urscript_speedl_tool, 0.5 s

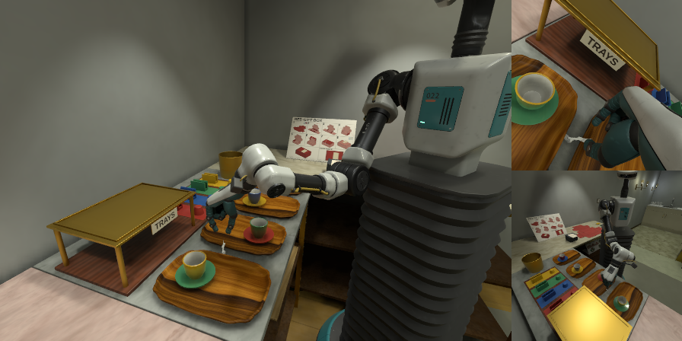R -88 365 568, 2 100 -2, -95 3 32, 11, tips 15 28 124, 15 66 126, 6 44 74, -10 40 66, -21 39 60. Base. Camera 445, 1 32 95, 100 -2 0

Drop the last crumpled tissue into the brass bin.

speedl(in_tool([0.007, -0.006, 0.011, -0.03, 0.01, 0.04]), a=5)
rq_move(225)
set_thumb([0.000, 0.000, 0.000])
set_index([0.000, 0.000, 0.000])
set_middle([0.000, 0.000, 0.000])
set_ring([0.000, 0.000, 0.000])
set_little([0.000, 0.000, 0.000])
set_base([0.000, 0.000, 0.000])
